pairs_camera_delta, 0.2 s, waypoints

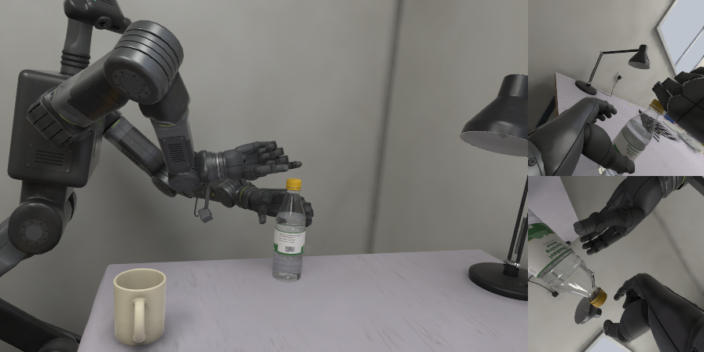R 53 -20 907, 84 -4 -54, 53 -14 83, 24, tips 15 19 124, 15 74 125, 6 43 74, -10 40 66, -21 39 59. L 47 89 989, 15 41 -90, -98 17 -8, 88, tips 15 5 125, 21 -98 125, 4 -98 126, -12 -99 122, -27 -96 106. Camera 407, 6 -98 -21

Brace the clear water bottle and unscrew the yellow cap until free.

R: position x=+1 y=+24 z=+7 rotation rx=+0.0 ry=+0.5 rz=+0.2 grip=+3 thumb thumb_x=+0 thumb_y=-3 thumb_z=+1 index index_x=+0 index_y=+3 index_z=+1 middle middle_x=+0 middle_y=+0 middle_z=+1 ring ring_x=+0 ring_y=+0 ring_z=+1 little little_x=+0 little_y=+0 little_z=+1 | L: position x=+3 y=+11 z=-26 rotation rx=+0.1 ry=-0.1 rz=+0.0 grip=-8 thumb thumb_x=+0 thumb_y=-4 thumb_z=+0 index index_x=+0 index_y=+5 index_z=+0 middle middle_x=+0 middle_y=+4 middle_z=+0 ring ring_x=+0 ring_y=+4 ring_z=+0 little little_x=+0 little_y=+3 little_z=+2
